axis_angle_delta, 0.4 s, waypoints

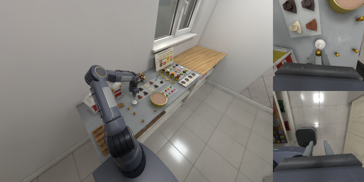R 301 -308 314, 0 0 -100, 0 -100 0, 35. L 404 506 130, 0 1 -100, -25 -97 -1, 18. Base. Head 47 46. Camera 26 61 796, 47 51 -72, 74 -68 0

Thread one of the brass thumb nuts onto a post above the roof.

right position: 0.0 0.0 0.0; rotation: 0.56 -0.03 -0.83 0.1
left position: 0.0 0.1 0.0; rotation: -0.95 0.30 0.12 0.3; gripper: 1.5
base: -0.5 0.1 -0.1
head: -0.1 0.0
